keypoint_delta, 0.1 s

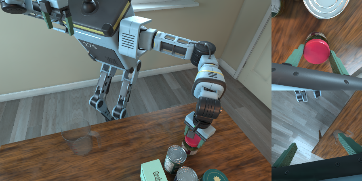R -305 315 695, 0 100 0, 88 0 -48, 110. L 261 677 409, 0 100 1, -58 -1 81, 65. Camera 777, 1 69 72, 100 -1 0

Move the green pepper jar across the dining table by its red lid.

R501506499505501501503497497 L498494502505500492494500508
